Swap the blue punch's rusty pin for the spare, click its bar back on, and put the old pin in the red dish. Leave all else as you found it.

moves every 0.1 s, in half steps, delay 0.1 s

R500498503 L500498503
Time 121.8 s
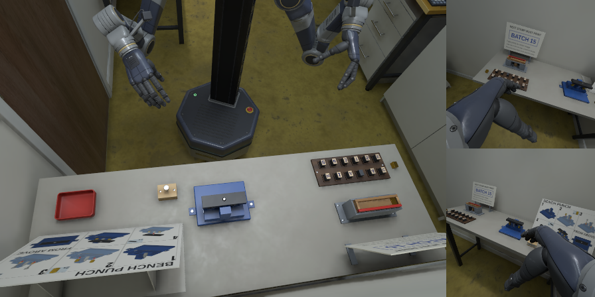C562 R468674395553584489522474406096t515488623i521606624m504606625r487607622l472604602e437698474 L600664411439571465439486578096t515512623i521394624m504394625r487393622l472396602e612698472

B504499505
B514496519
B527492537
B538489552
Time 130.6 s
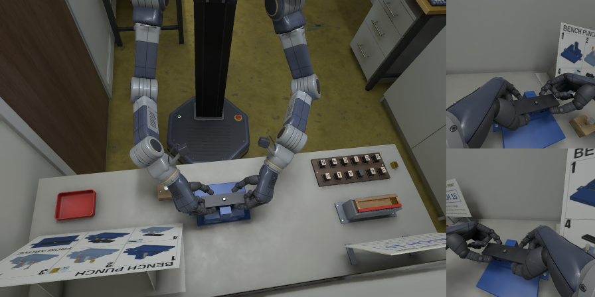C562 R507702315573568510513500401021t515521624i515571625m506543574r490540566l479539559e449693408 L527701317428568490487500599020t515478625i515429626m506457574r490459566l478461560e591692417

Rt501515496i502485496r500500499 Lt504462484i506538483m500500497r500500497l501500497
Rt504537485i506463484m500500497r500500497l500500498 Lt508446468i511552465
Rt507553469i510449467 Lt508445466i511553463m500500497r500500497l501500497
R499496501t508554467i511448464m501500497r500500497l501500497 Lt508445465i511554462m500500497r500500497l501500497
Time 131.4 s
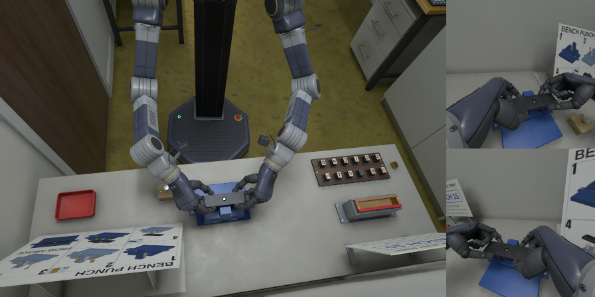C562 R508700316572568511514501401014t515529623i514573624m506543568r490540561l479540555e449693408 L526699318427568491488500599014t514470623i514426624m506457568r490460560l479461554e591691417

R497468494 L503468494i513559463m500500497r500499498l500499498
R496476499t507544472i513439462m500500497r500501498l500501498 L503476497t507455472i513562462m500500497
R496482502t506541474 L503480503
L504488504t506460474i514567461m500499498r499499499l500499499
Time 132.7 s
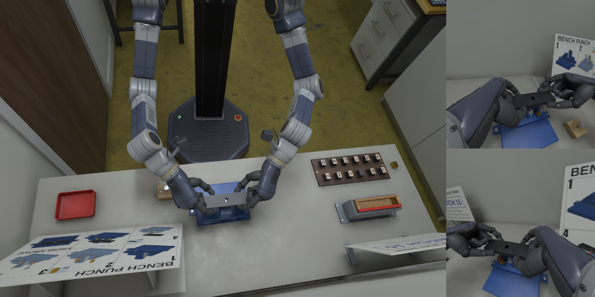C562 R507693315573568510513500401014t517534621i514584624m507543564r490540558l478541552e449690405 L527693317427568491487500599011t515462621i513418623m506455563r490458556l478458551e592689414

Rt499484502m500500506r500500504l501499505 L566496517e528502526
Rt499486502i501500501m500500506r500499504 L587500526497500500500t505462476r500499500e536508538
R507498504497498506500t499491502i501497501m500500506r500498503 L591506540
R513500504496496513500t500496501i501495501m500500504r500500502l500500502 L586512555494502500500
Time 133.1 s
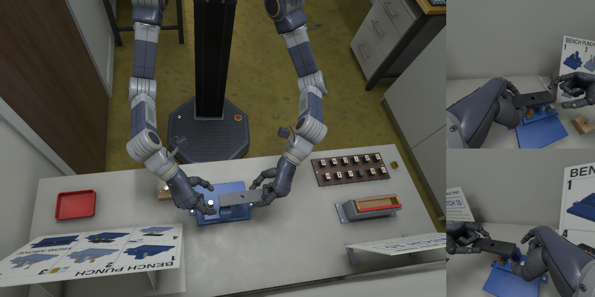C562 R507692315573568510513500401031t515520623i514588625m507543569r490540561l479540556e449690405 L540692320428568490487501599010t515462621i513418623m506455563r490457556l478458550e598690420

R520500505494494521500i500494500m500500503r500500502 L580518563492502500500
R529500507491490530500i500493500r500500502l500500502 L579524565491502498500
R534500507491488533500t500499500r500500502 L569542555493502499500
R534502507491488533500 L554566542
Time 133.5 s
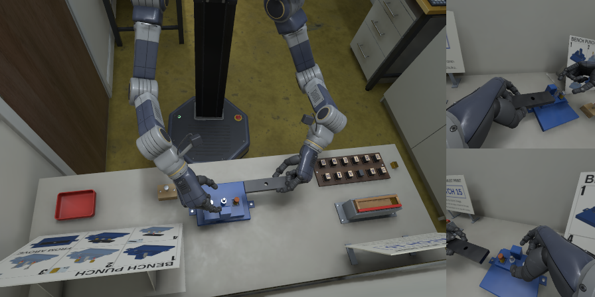C562 R511693315560579510518498402031t515516624i515581625m507543574r490539564l479540558e450687402 L559697333428568486488507599011t515462621i513418623m506455563r490457556l478458550e599698436

R534504507491488533500r500501501l500500501e512470475 L536580525e479522540
R533502506490490534500 L520580510e483514525
R531502507490490534500 L509566505499500499500e485508513
R533502509491488533500 L503544503e489506506
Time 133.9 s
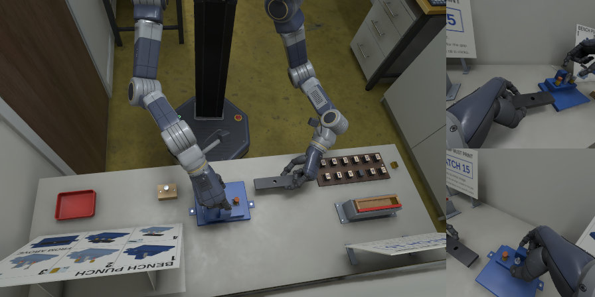C562 R518694316537592508527498404030t515515624i515578625m507543574r490540566l478540559e453681397 L568713338428567486488508599011t515462621i513418623m506455563r490457556l478458550e594704446

R530502509491488530500 L501528501
R527502509491490527500 L499522501
R521500506492492523500 L499512501t505463476i514568460
R514500505496496516500
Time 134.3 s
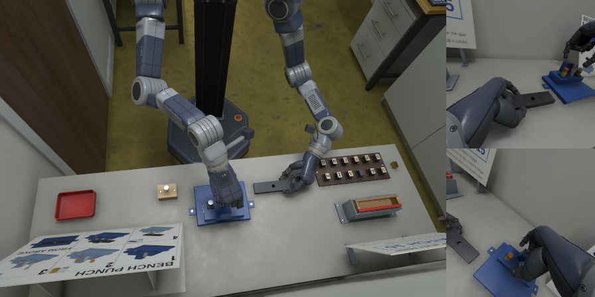C562 R524696317514599504536499407030t515515624i515578625m507543574r490540566l478540560e459676394 L569721338428568485488509599011t515462621i513418623m506455563r490457556l478458550e592705448

R507500504498498509500
R501500501
hold
hold
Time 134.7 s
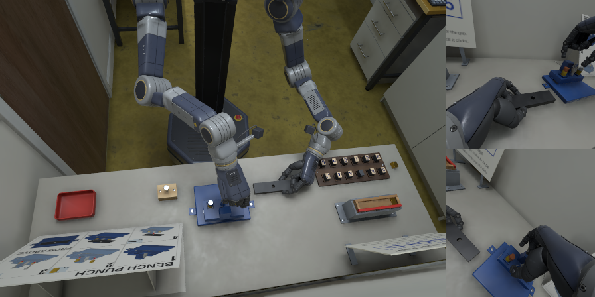C562 R526696318506600502538500408030t515515624i515578625m507543574r490540566l478540560e461673392 L569721338428568485488509599010t515462621i514418623m506455563r490457556l478458550e592705448

hold
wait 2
R500514500t500505500i500495500 L499502501t501474487i508552481
R501528499501500499500 L499504501t500494498i502519499
R503530497i500495500 Lt500501500i500499500
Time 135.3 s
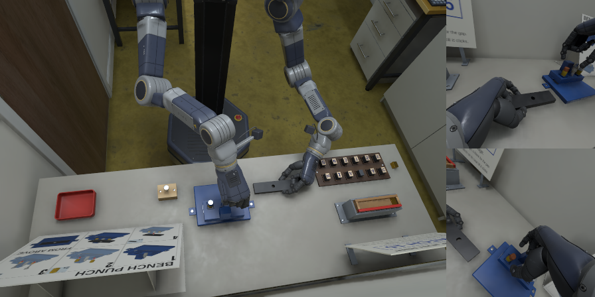C562 R526698318506600502538500408027t515517624i515575625m507543574r490540566l478540560e461674393 L569721338428568485488509599011t515462621i515418623m506455563r490457556l478458550e592705448

R501526499t500504500i500495500 Lt499501499i499496499
R500522500t500504500i500495500 Lt499502499i500495499
R499516501t500504500i500495500 Lt498503500i500497500
R497508500t500504500i500495500 Li500498500
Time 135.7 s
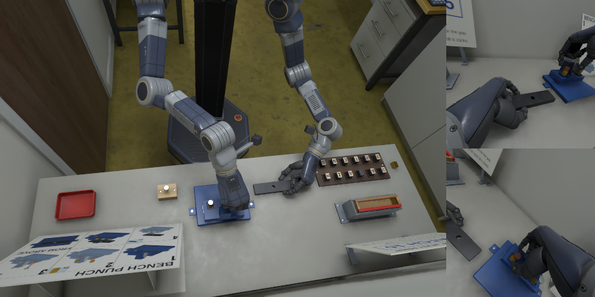C562 R527704317507600503538500408019t515522624i515570625m507543574r490540566l478540560e462676394 L569722338428568485488509599015t517464620i514414623m506455563r490457556l478458550e592705448

Rt500504500i500495500 Lt497504501i500499500
Rt500504500i500495500 Li500502500
Rt500504500i501495500 Lt496505501i500505500
Rt500505500i501495500 Li500506500
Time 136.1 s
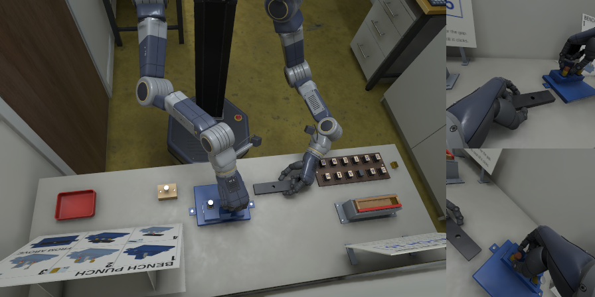C562 R527705317507600503538500408011t515527624i515564626m507543574r490540566l478540560e462676394 L569722338428568485488509599016t517465620i514414623m506455563r490457556l478458550e592705448

Rt500505500i501495500 Lt496506502i500506500
Rt499505500i500495500 Lt496505501
Rt499502500i500495500 Li501505500
Rt500504499i500496499
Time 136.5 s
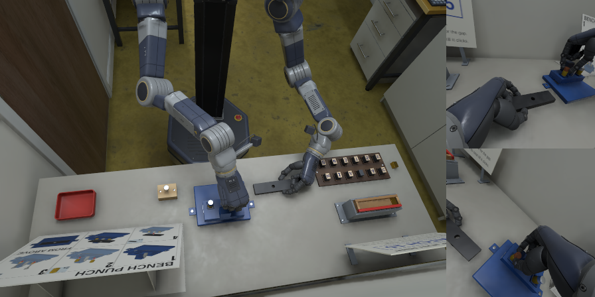C562 R527704317507600503538500408005t515531625i516559626m507543574r490540566l478540560e462676394 L569721338428567485488509599015t517467621i514418623m506455563r490457556l478458550e592705448

R499496501t501508497i501492496m500500498r500500498l501500498 Lt496503500i501504499
R499486501t502512496i502489495m500500497r500500497 Lt495502500i500504499
R500472503m500500497l501500497 Lt495501500
R500464503t502512497m500500497r500500497 Lt495500500i500504500
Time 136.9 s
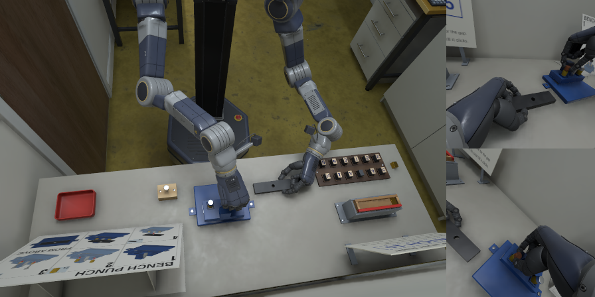C562 R527703317507600503538500408003t515532624i516558625m507543572r490540563l479540558e462676394 L569721338428567485488509599015t516467620i514420623m506455563r490457556l478458550e592705448

R497462503t501512497m500500497r500500497l500500498 L497498503
R499464501m500500497r500500497l500500498 L497478503t496499499
R499466501 L497454503
R499468504m500500497r500500497l500501498 L496424502t499497499i501504500
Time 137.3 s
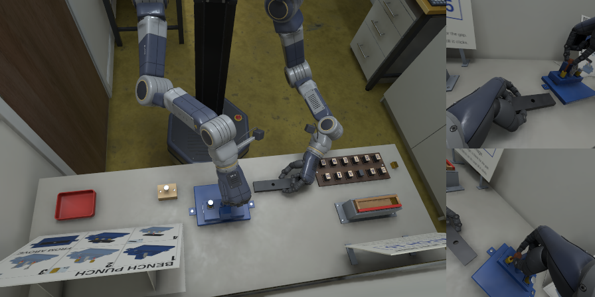C562 R527695317507600503538500408003t515532624i516558625m507543568r491540560l479540555e462673392 L569718338428568485488509599016t512469620i514421623m506455563r490457556l478458550e592705447

R495470506 L486406501t501495499
R485472513500502497500m500500497r499501498l500501498 L460410499501504493500t502499500i501502500m500500501r500501501l500500501e533474468
R468476525500508494500 L433426496502506486500t502513504i500499502m500501505r500502503l500502504e531472458
R439488542498514487500m500501498l500501498e446544523 L412450492502506480500t502516504m500502507r500503505l501503504e518474451
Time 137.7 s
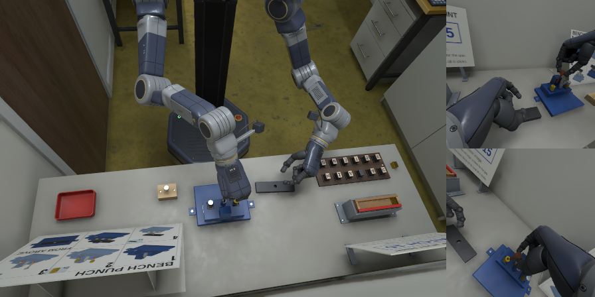C562 R525689319508600503537499407003t515532624i516558625m507544565r490540558l479541553e461671391 L563700338430570487490509599012t513466620i515424623m506455563r490457557l478458551e597701443

R414500549498520482500r500501499 L399470491501506479500t501514504i500499502m500502508r500501506l501501503e505476445
R397506535499522480500 L392482493501506479500m500500506r500501504l501500502e496474439
R389506514499522483500 L392486493503504479500r500500504l500500502e490470431
R388506500499522483500m500501499r500502499 L395488490503504479500t501501500m500500502r500500502e483466424
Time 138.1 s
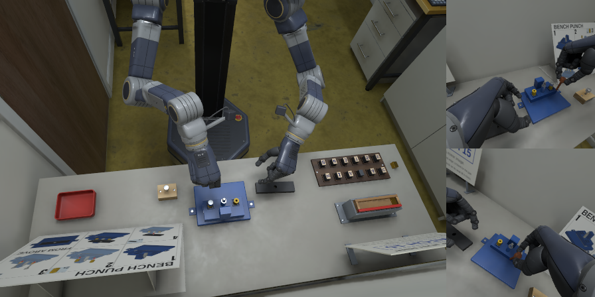C562 R506689326521598499522494403004t515532624i516558625m507545564r490541557l478542551e448683399 L542695336442581491496508600028t514483625i515422625m506457573r490460563l479460555e599696431

R389506496498522482500 L396488489501506479500m500500501r500500502l500500502e473462420
R389506496498522482500 L395492490501506479500r500500502e463458419
R389504496498522482500 L395492493501506479500l500500502e453454421
R389504496498522482500 L395492493501506479500e442452425
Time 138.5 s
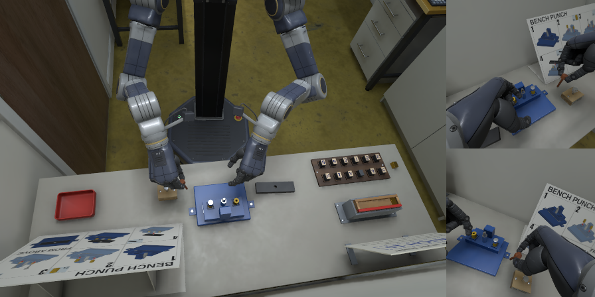C562 R483690325534594493504491401004t515532624i516558625m507546563r490543556l478542551e439692410 L519693333456590494501507600029t515483624i515422625m506456574r490460566l478460558e594687414

R389504496498522485500 L395496493501506479500e431450428
R391506497498522485500 L395498493502506480500l501500501e421448435
R392506496498522482500 L396498492502506480500e410448444
R392504496498522482500 L396500492501506479500e402446453
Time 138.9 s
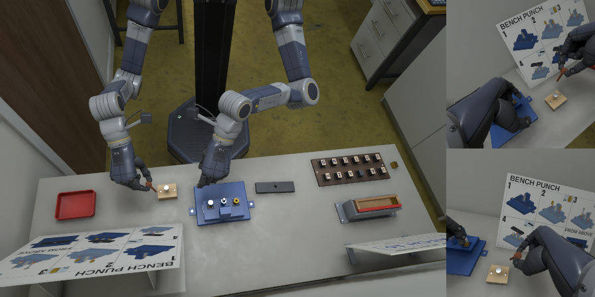C562 R458691323544588484486490402004t515532624i516558625m507546563r490543556l478542551e433696418 L496693331471596498507504600029t515483624i515422625m506456574r490460566l479461559e579676398

R392506496496522483500 L398504493501506479500e397446465
R392504496496522483500 L412514495501504479500
R391504497498522482500 L432526497502504480500
R392504496496522483500 L460534499501504484500
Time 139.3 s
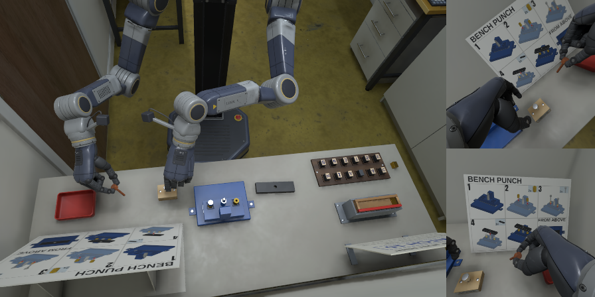C562 R434692321553581475468491406004t515532624i516558625m507546563r490543556l478542551e429698423 L476695329487599500511501599029t515483624i515422625m506456574r490460566l479461559e557665390

R395504496498522485500 L486530501500504492500
R397504497498522485500 L501518501
R398506499496522483500
R408518500496522483500
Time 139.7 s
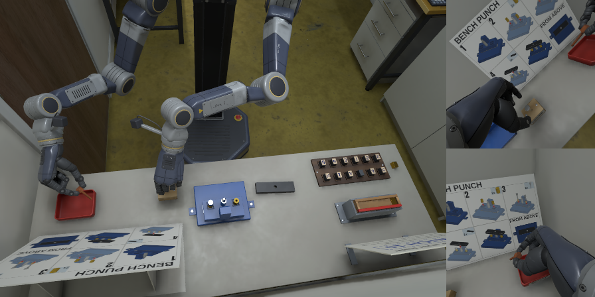C562 R411694320558573464452495412004t515532624i516558625m507546563r490543556l478542551e425696423 L472701329493600501514500599029t515483624i515422625m506456574r490460566l479461559e549663391

R426530500498522485500
R459534500498516487500
R486532501500510492500
R499518501500506497500
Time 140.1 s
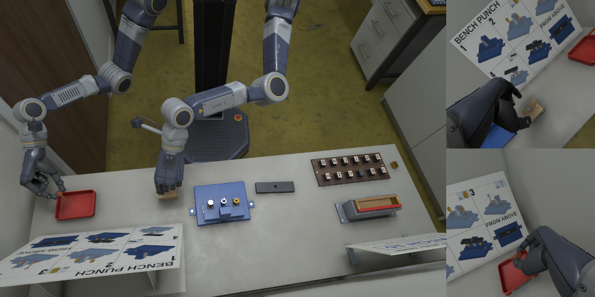C562 R397700319560566455441500419004t515532624i516558625m507546563r490543556l478542551e423695423 L472701329493600501514500599029t515483624i515422625m506456574r490460566l479461559e550664391

hold
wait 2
R503498503
hold
R506498503t503512497i502490497
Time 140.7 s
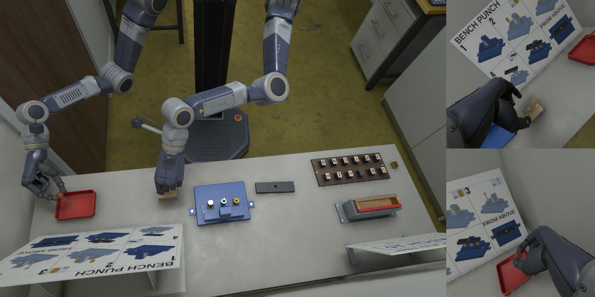C562 R397702319560566454439500421004t515532624i516558625m507546563r490543556l478542551e424696424 L472701329493600501514500599029t515483624i515422625m506456574r490460566l479461559e550664391

L504498501
hold
hold
hold
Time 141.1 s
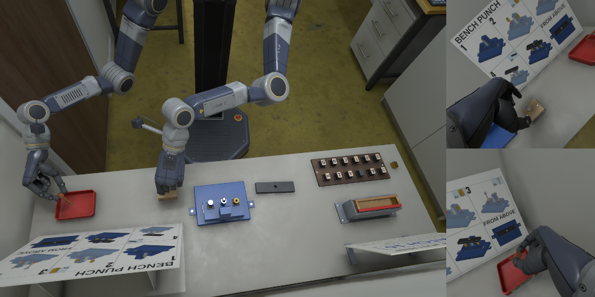C562 R398702319560566454439500421004t516533624i517559626m507546563r490543556l478542551e424696424 L473701329493600501513500599029t515483624i515422625m506456574r490460566l479461559e550664391

Rt501510497i501488496 L503514500t500495500i501505500
L504528496
L503532494499500499500t500495500i500505500
L503528494t500496500i500505500
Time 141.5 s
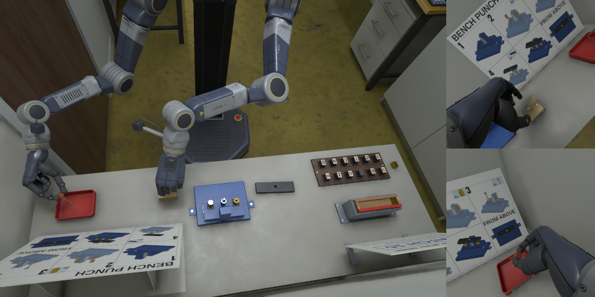C562 R398702319560566454439500421004t516533624i516559625m507546563r490543556l478542551e424696424 L473704328493600501513500599024t515480624i515426625m506456574r490460566l479461559e550665391

L503520497t500496500i500505500
R503496503499500499500 L503514500500498500500t500496500i500505500
L503508503t500496500i500505500
Lt500496500i500505500
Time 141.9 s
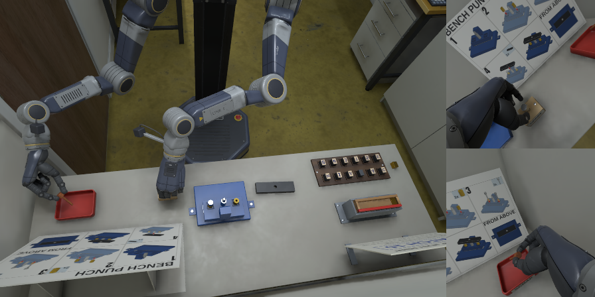C562 R398702319560565454439500421004t516533624i516559625m507546563r490543556l478542551e424696424 L473709327494600501513500599016t515475624i515431625m506456574r490460566l479461559e549667392

Lt500495500i500505500
Lt499495500i500505500
Lt499496500i500506500
Rt500511496 Lt500495500i501506500
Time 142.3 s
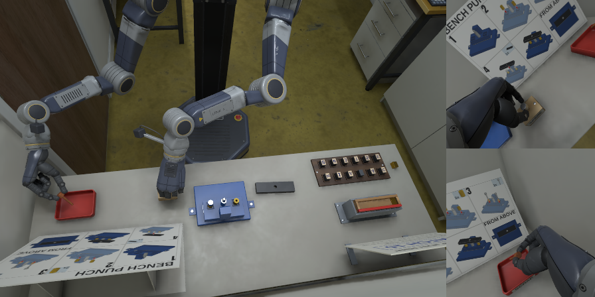C562 R398702319560565454439500421004t516533624i516559625m507546563r490543556l478542551e424696424 L473710327494600501513500599008t515470625i515438626m506456574r490460566l479461559e549667392

Lt500495500i501506500
Lt501496499i501504499r500500499
Lt501491497i501510496m500500498r500500497l500500498
R501498501 Lt501485495i502514494m500500497
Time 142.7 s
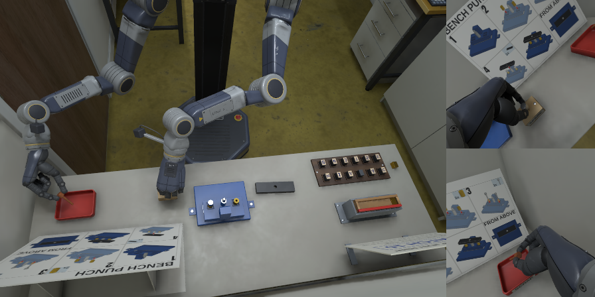C562 R398702319560565454439500421004t515533624i516559625m507546563r490543556l478542551e424696424 L473709327494600501513500599004t515468625i516441626m506456574r490460566l479461559e549667392

L501496501t501485495m500500497r500500497l501500497
L501484501t501484495i502514495m500500497r500500497
L502472504m500500497r500500497l501500498
L503462503m500500497r500500497l500500498e501478490
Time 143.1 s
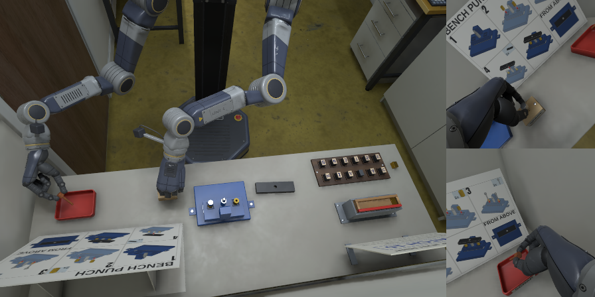C562 R398702319560565454439500421004t515533624i516559625m507546563r490543556l478542551e424696424 L473708327494600501513500599003t515467624i516442625m507456570r490460562l479460556e549666392

L504454501
L518442501t502485495i503515495m500500497r500500497l500500498
L537438501
L568456503m500500497r500499498l500499498
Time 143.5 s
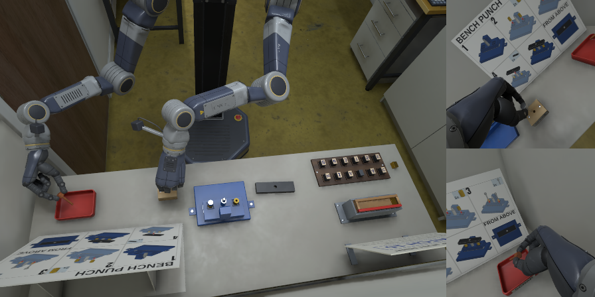C562 R398702319560565454439500421004t515533624i516559625m507546563r490543556l478542551e424696424 L474699327493600500513500599003t515467624i516442626m507456567r490460559l479460554e550662390

L593476502
L606488503m500499498r499499499l500499499e587518506
L606490503e584516512
L605490501m500499498r500499499l500499499e577514517
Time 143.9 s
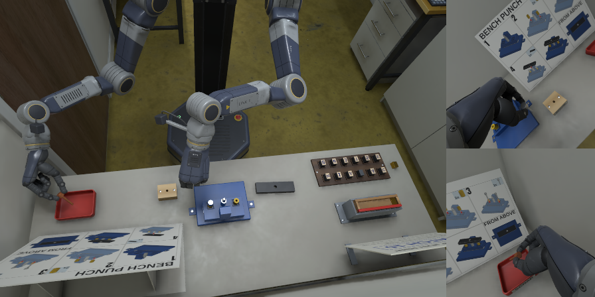C562 R398702319560565454439500421004t515533624i516559625m507546563r490543556l478542551e424696424 L493692327493600500513501599003t515466624i517442626m507456564r490459557l479459552e566664390

L602490499e572512520
L597490483e560506517
L588492470r499499499e544500514
L571498465e529496507
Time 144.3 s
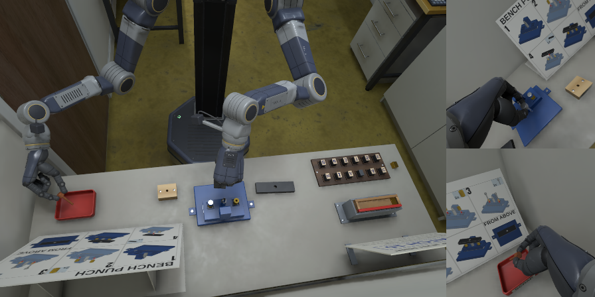C562 R398702319560565454439500421004t515533624i516559625m507546563r490543556l478542551e424696424 L515690325493600500513501599003t515466624i517442626m507455562r490458557l478458551e582667394

Rt500510497 L548504468
L527514479
L514518491
L506514500
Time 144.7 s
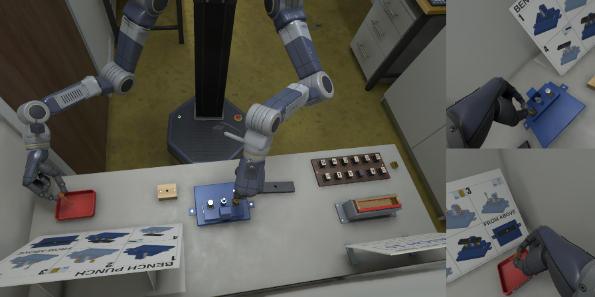C562 R398702319560565454439500421004t515533624i516559625m507546563r490543556l478542551e424696424 L526691318493600501513500599003t515466624i517442626m507455562r490458556l478458551e587667396

hold
Lt503485495r500499500
hold
hold
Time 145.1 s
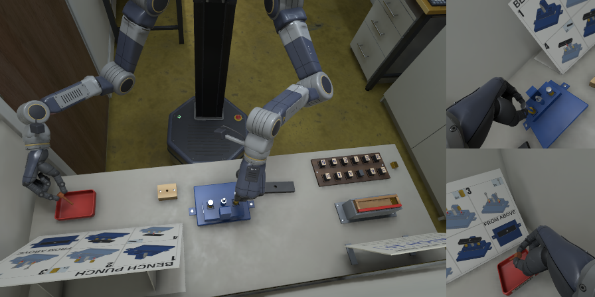C562 R398702319560565454439500421004t515533624i516559625m507546563r490543556l478542551e424696424 L527693318493600501513500599003t515466624i517442626m507455562r490458556l478458551e587668396

hold
hold
L503498500
L507498495
L508498494
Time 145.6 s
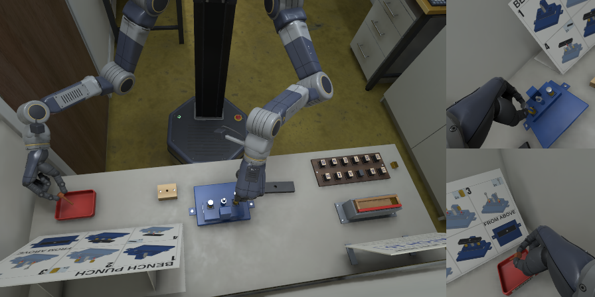C562 R398702319560565454439500421004t515533624i516559625m507546563r490543556l478542551e424696424 L527693318494600501513500599003t516466624i517441626m507455562r490457556l478458551e587668396

L508500494
L506502497
L503502500
L500504503
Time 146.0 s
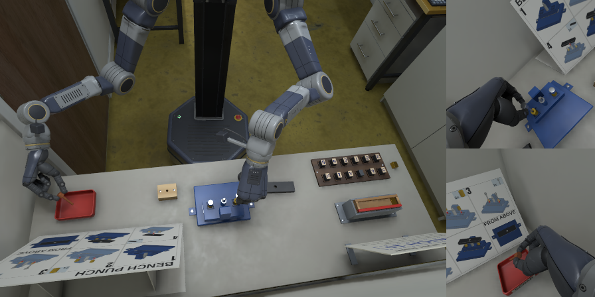C562 R398702319560565454439500421004t515533624i516559625m507546563r490543556l478542551e424696424 L528694316493600501513500599003t516466624i517441626m507455562r490457556l478458551e587668396

L500506503
L500506503
L503504503
L503502503
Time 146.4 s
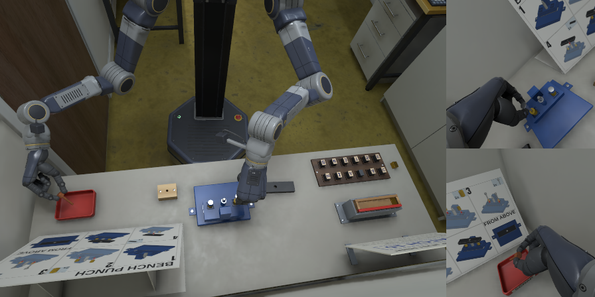C562 R398702319560565454439500421004t515533624i516559625m507546563r490543556l478542551e424696424 L528695316494600501513500599003t516466624i517441626m507455562r490457556l478458551e587668396

hold
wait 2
L502504504499500501500
L502508504496500502500
L502510504494500500500
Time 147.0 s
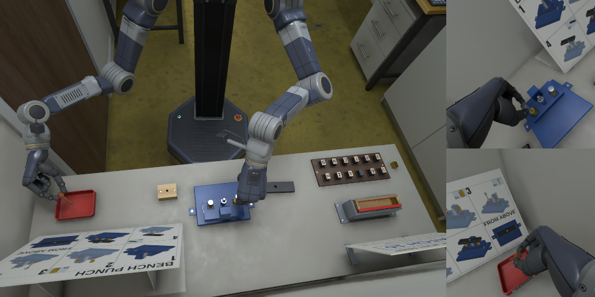C562 R398702319560565454439500421004t515533624i516559625m507546563r490543556l478542551e424696424 L528696316493600500513501599003t516466624i517441626m507455562r490457556l478458551e587669397

L503510506494500500500
L503510506496500502500t503486495
L502510504496500502500
L501508501
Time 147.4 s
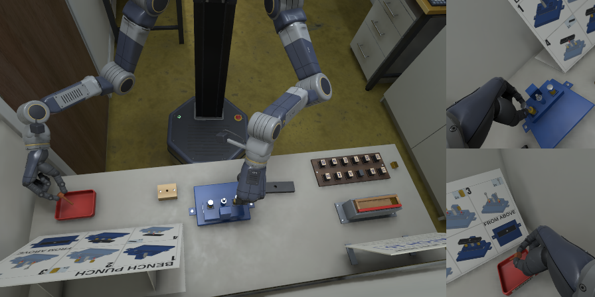C562 R398702319560565454439500421004t515533624i516559625m507546563r490543556l478542551e424696424 L528698317493600496513504599003t516466624i517441626m507455562r490457556l478458551e588672399

L501508501
L503508503
L502506504
hold
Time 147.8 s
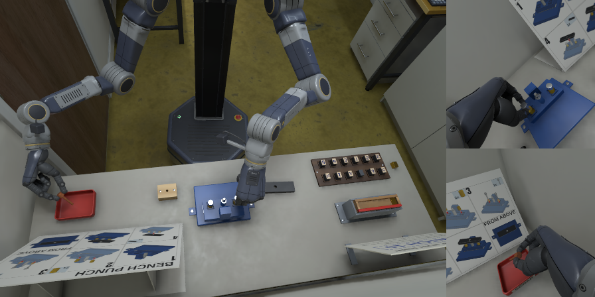C562 R398702319560565454439500421004t515533624i516559625m507546563r490543556l478542551e424696424 L528700317492600495513506599003t517466624i517442626m507455562r490457556l478458551e588674400

L501500501
Rt502510498i502488496
hold
hold
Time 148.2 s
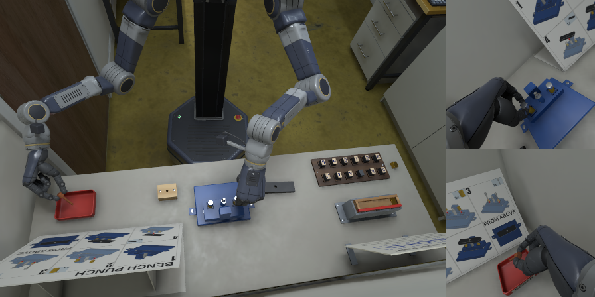C562 R398702319560565454439500421004t515533624i516558625m507546563r490543556l478542551e424696424 L528701317492600495513506599003t517466624i517442626m507455562r490457556l478458551e588674400

L500502503
L500506503
L503510503
L503510503
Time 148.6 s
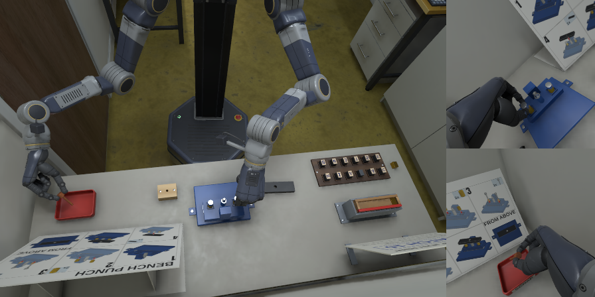C562 R398702319560565454439500421004t515532625i516558625m507546563r490543556l478542551e424696424 L528702317492600495513506599003t517466624i517442626m507455562r490457556l478458551e588674400

L501508501
L500508503
hold
hold
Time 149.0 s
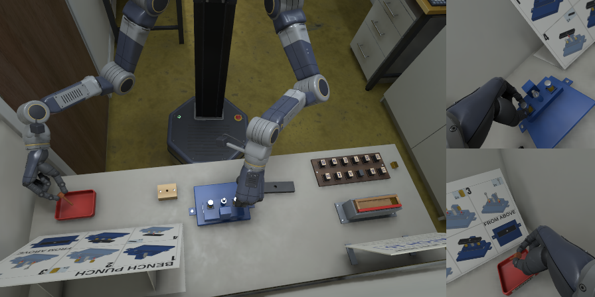C562 R398702319560565454439500421004t515532625i516558625m507546563r490543556l478542551e424696424 L528704317492600495513506599003t517466624i517442626m507455562r490457556l478458551e588675401

Lt501486496
hold
Lt500489497i501512496
L501500501t500496499i500504499
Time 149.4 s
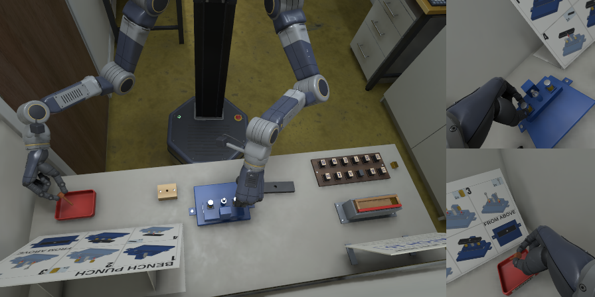C562 R398702319560565454439500421004t515532625i516558625m507546563r490543556l478542551e424696424 L528704317492600495513506599004t517467624i517442626m507455562r490457556l478458551e588676401

L501502501t501500500i500499500
Lt500502500i500498500
L503496503t500503500i500497500
L503476503t500504500i500496500
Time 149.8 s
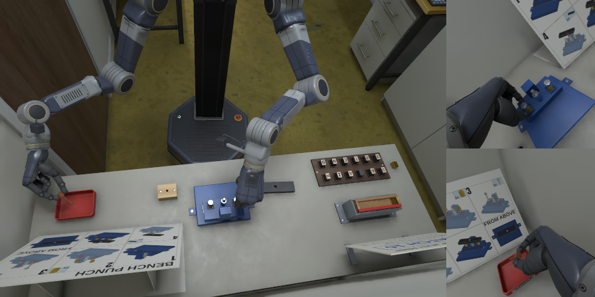C562 R398702319560565454439500421004t515532625i516558625m507546563r490543556l478542551e424696424 L528705317492600495513506599006t517468625i517440626m507455562r490457556l478458551e588676401

L506454503500500503500t500511500i500488500m500501505r500502503l501502502e508476488
L526446513500498508500t499518500i499481500m500501506r500503504l501503503
L555452523501494517500t499516499i499482499m500500506r500500505l500501504
L578474534503492527500m500500506r500500504l500501503
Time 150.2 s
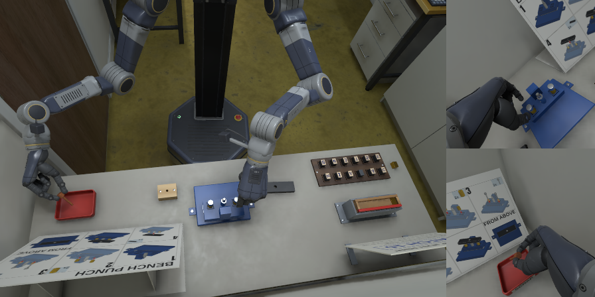C562 R398702319560565454439500421004t515532625i516558625m507546563r490543556l478542551e424696424 L530697318490599496512506599023t516479625i516427626m507456566r490459559l479460553e591673401

L592494539503492532500t499504500m500501505
L599502540503490535500m500501504r500500502l500500502e549548580
L598504541503490535500r500500502l501500502e537546581
L594510540503490535500r500500502e524546577
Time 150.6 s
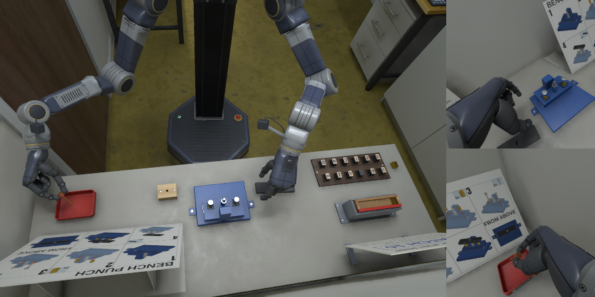C562 R398702319560565454439500421004t515532625i516558625m507546563r490543556l478542551e424696424 L548694325468595495504506600038t515490624i516417625m507456573r490459563l478461556e602682415

L586520536504490534500i499500500r500500502l501500502
L578532531503490532500
L568548524503492532500r500501501
L552560518503492532500r500501501l500500501
